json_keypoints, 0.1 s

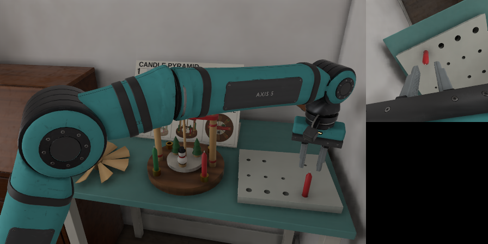R 804 -346 930, 0 0 -100, -34 94 0, 30. Camera 150 -529 1394, 63 61 -48, 68 -73 -4
{"arm": {"points": [803.9, -346.1, 1050.1, 812.3, -369.2, 930.0, 795.2, -322.4, 930.2]}}

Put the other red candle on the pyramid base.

{"arm": {"points": [803.6, -350.0, 1044.4, 811.9, -373.1, 924.3, 795.0, -326.2, 924.5]}}
